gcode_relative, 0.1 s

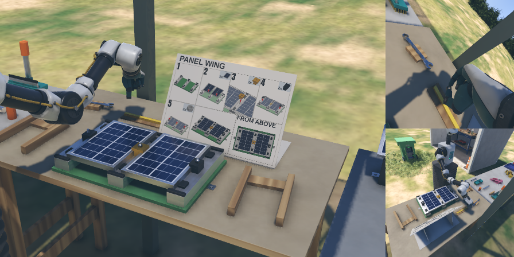R 660 -370 84, 0 0 -100, 97 25 0, 2, tips 18 34 106, 18 57 108, 6 43 68, -10 40 60, -21 40 55. Base. Camera -879 -897 811, 87 16 -47, 19 -98 2

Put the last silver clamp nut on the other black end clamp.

G91 G1 X-11.9 Y-3.9 Z9.1 A-0.1 B0.2 C3.6 S0.0
M100 (thumb) 0.1 1.1 -0.4
